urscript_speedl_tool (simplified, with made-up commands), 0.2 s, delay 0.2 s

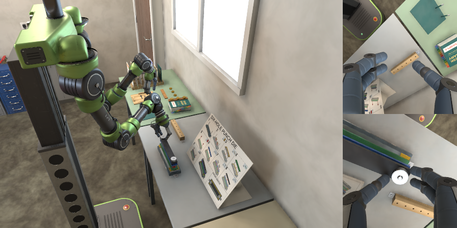R -74 1003 1207, 0 100 0, -76 0 65, 35, tips 0 -27 145, 12 26 147, -12 25 146. L -145 812 1422, -1 100 0, 46 0 89, 44, tips 0 31 145, 12 -30 147, -12 -30 146. Base. Camera 1935, -1 57 82, 100 2 0

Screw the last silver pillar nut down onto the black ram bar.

right: speedl(in_tool([0.004, 0.000, 0.004, 0.00, 0.01, -0.79]), a=5)
right: rq_move(177)
right: set_thumb([0.000, 0.000, 0.000])
right: set_index([0.000, 0.000, 0.000])
right: set_middle([0.000, 0.000, 0.000])
left: speedl(in_tool([0.000, 0.000, 0.000, 0.00, 0.00, 0.00]), a=5)
left: rq_move(167)
left: set_thumb([0.000, 0.000, 0.000])
left: set_index([0.000, 0.000, 0.000])
left: set_middle([0.000, 0.000, 0.000])
set_base([0.000, 0.000, 0.00])
